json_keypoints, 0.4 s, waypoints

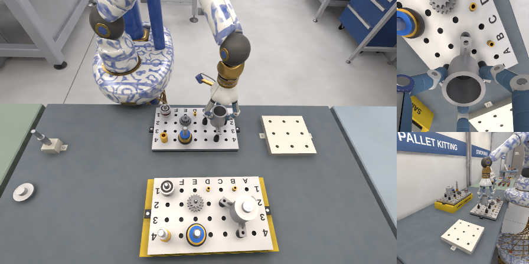R 333 388 993, 0 -1 -100, -47 89 -1, 50, tips 0 -32 146, 30 17 146, -28 17 146. Base. Camera 743 270 1525, -53 6 -85, 4 100 5
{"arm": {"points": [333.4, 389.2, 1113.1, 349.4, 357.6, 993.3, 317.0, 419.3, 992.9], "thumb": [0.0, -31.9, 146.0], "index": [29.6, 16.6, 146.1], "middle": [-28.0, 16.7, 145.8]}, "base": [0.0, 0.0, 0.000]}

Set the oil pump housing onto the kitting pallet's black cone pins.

{"arm": {"points": [333.5, 389.5, 1107.0, 345.7, 362.2, 987.6, 320.5, 411.2, 986.5], "thumb": [0.0, -12.6, 138.3], "index": [5.2, 1.2, 135.1], "middle": [-4.3, 1.9, 134.0]}, "base": [0.2, -0.6, 0.000]}
